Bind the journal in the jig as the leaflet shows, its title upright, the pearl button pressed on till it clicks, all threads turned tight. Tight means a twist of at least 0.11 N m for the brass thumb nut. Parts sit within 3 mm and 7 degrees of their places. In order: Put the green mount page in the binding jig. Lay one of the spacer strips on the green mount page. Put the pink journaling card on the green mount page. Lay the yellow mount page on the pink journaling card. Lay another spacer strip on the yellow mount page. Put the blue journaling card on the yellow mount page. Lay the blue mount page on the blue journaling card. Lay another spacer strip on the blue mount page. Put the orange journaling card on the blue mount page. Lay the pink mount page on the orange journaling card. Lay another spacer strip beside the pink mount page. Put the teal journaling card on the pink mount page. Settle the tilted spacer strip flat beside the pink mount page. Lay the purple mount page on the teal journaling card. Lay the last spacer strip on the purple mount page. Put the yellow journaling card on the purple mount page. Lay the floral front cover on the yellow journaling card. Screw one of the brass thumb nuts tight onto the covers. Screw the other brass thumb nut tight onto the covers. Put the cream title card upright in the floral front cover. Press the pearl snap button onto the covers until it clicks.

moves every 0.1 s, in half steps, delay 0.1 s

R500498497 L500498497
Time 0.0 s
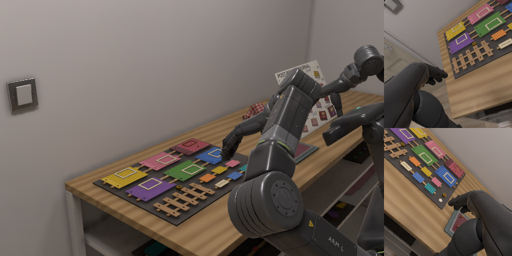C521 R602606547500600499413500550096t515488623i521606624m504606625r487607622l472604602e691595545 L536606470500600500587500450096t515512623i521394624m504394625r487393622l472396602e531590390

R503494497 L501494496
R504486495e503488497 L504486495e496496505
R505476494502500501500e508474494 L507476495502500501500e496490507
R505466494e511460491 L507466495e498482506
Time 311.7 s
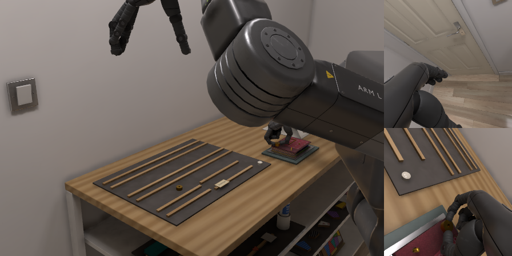C521 R580654607499600500401499515006t516532607i520562609m506544569r490541562l479540556e647604542 L482531424500600500600500492096t515512623i521394624m504394625r487393622l472396602e519528358

Rt503499499i499500499
Rt502498499i498503499
Rt502497499i499504499
Rt498498500i501503500
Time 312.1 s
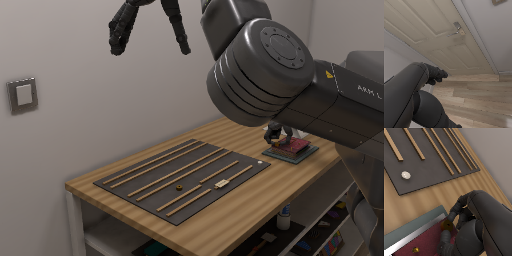C521 R580654607499600500401499515009t519530607i518564608m506544569r490541562l479540556e647604542 L482531424500600500600500492096t515512623i521394624m504394625r487393622l472396602e519528358

Rt493499500i506501500
Rt488501500i510497500
Rt488503500i510496500
Rt493504500i505495500
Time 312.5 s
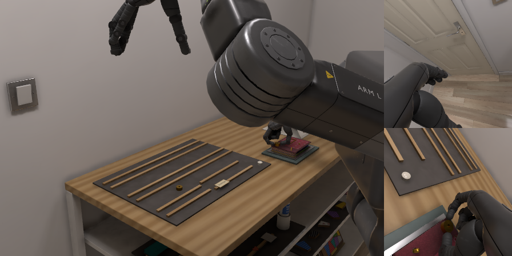C521 R580654607499600500401499515009t508530606i528563608m506544569r490541562l479540556e647604542 L482531424500600500600500492096t515512623i521394624m504394625r487393622l472396602e519528358

Rt500506500i500494499
Rt505508499i496492498
Rt506508498i496492497
Rt505504499i496495498
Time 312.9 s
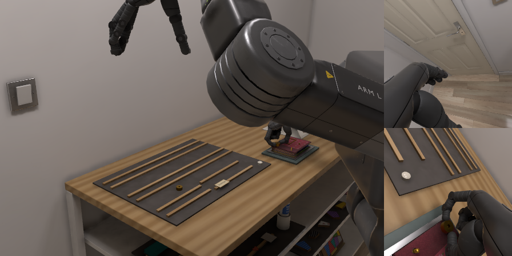C521 R580654607499600500401499515001t507535607i528558608m506544569r490541562l479540556e647604542 L482531424500600500600500492096t515512623i521394624m504394625r487393622l472396602e519528358

Rt506504498
Rt506503498i495496497
Rt507504498
Rt507504497i495495497
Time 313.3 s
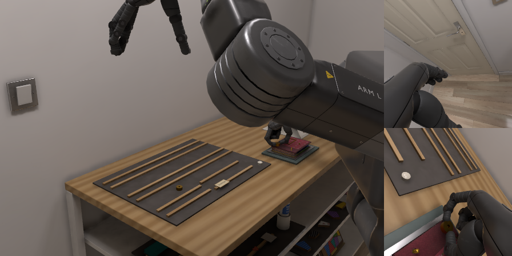C521 R580654607499600500401499515004t510533607i525560609m506544569r490541562l479540556e647604542 L482531424500600500600500492096t515512623i521394624m504394625r487393622l472396602e519528358

Rt507504497i495495497
Rt507505497
Rt506505497i498493497
hold
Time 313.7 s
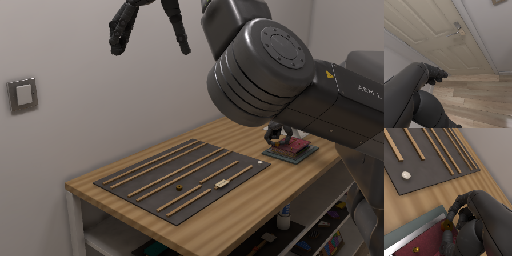C521 R580654607499600500401499515006t517532607i519562609m506544569r490541562l479540556e647604542 L482531424500600500600500492096t515512623i521394624m504394625r487393622l472396602e519528358

Rt502498499i499501499
Rt502497499i499504499
Rt500497499i500504499
Rt495499500i504502500
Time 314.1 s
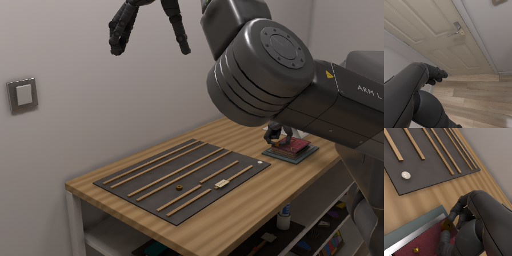C521 R580654607499600500401499515010t519529606i518564608m506544569r490541562l479540556e647604542 L482531424500600500600500492096t515512623i521394624m504394625r487393622l472396602e519528358

Rt490501500i509499500
Rt488503500i511496500
Rt491503500i507495500
Rt497505500i502494499
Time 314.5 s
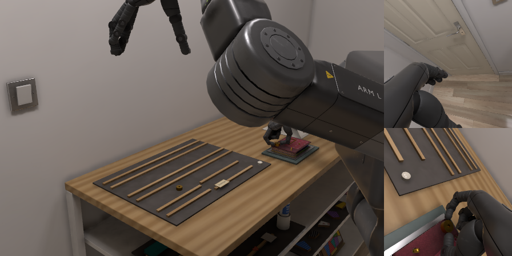C521 R580654607499600500401499515008t508530606i528563608m506544569r490541562l479540556e647604542 L482531424500600500600500492096t515512623i521394624m504394625r487393622l472396602e519528358

Rt503507499i497493498
Rt505508499i495492498
Rt505505499i496495498
Rt505504499
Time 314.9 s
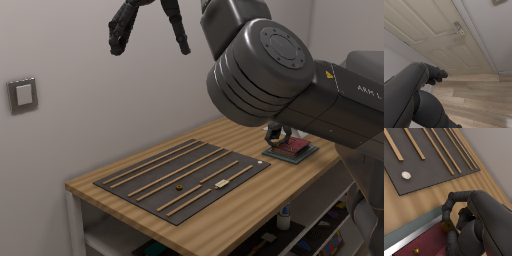C521 R580654606499600500401499515001t507535607i527558609m506544569r490541562l479540556e647604542 L482531424500600500600500492096t515512623i521394624m504394625r487393622l472396602e519528358

Rt506504498i496495497
Rt507503498i496496497
Rt508504497i495496497
Rt508504497i495495497
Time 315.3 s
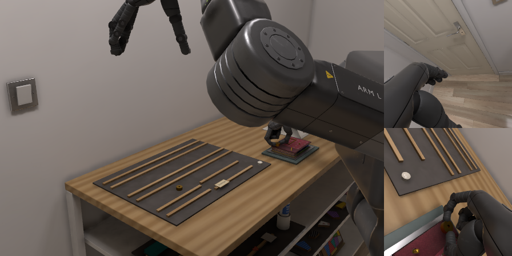C521 R580654607499600500401499515004t511533607i525560609m506544569r490541562l479540556e647604542 L482531424500600500600500492096t515512623i521394624m504394625r487393622l472396602e519528358

Rt507504497i495494497
Rt506505497
Rt505505497i499493497
Rt502499499i499500499
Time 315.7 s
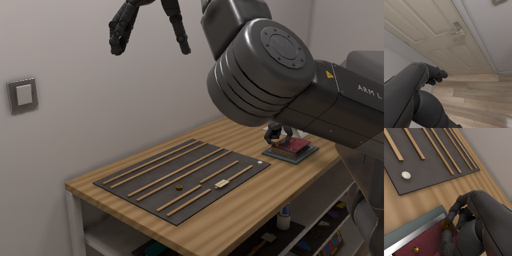C521 R580654607499600500401499515006t517532607i518561609m506544569r490541562l479540556e647604542 L482531424500600500600500492096t515512623i521394624m504394625r487393622l472396602e519528358

Rt502498499i499503499
Rt501497499i499504499
Rt497498500i502503500
R498498499t492500500i507500500
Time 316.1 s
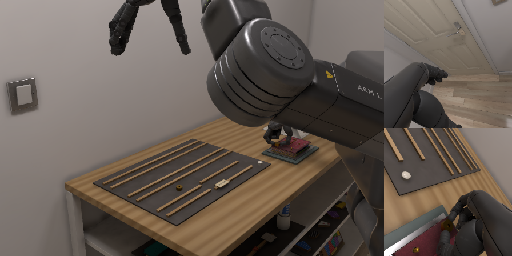C521 R580654607499600500401499515011t518529606i518565608m506544569r490541562l479540556e647604542 L482531424500600500600500492096t515512623i521394624m504394625r487393622l472396602e519528358

Rt488502500i511497500
Rt489503500i510496500
Rt495504500i504495500
Rt501506500i499493499
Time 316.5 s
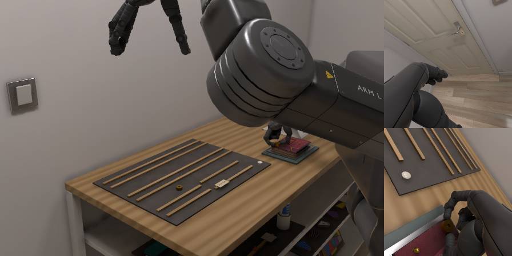C521 R580654607499600500401499515007t506531606i529562608m506544569r490541562l479540556e647604542 L482531424500600500600500492096t515512623i521394624m504394625r487393622l472396602e519528358

Rt505508499i495492498
Rt506506499
hold
Rt506504498i497495497
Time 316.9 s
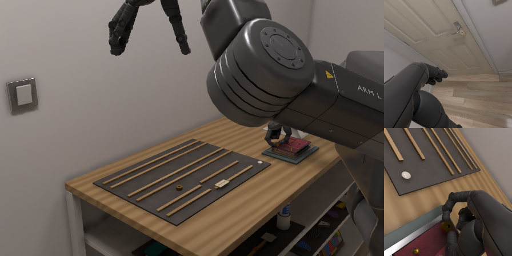C521 R580654607499600500401499515002t508535607i527558609m506544569r490541562l479540556e647604542 L482531424500600500600500492096t515512623i521394624m504394625r487393622l472396602e519528358

Rt506504498i496495497
Rt507503497i495496497
Rt507504497i494496497
Rt508504497i495495497
